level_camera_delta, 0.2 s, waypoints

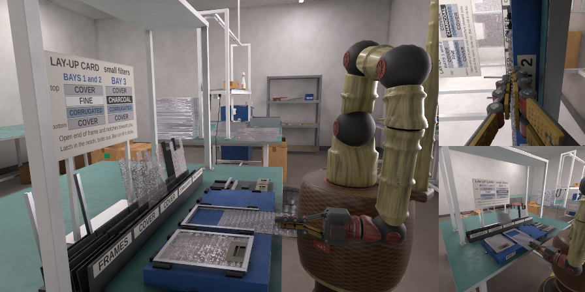R 170 359 769, -98 0 21, 0 100 0, 1. Base. Camera 1152, 0 17 98, 100 2 0

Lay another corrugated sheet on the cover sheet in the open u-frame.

R497501501500500500499 B500500500
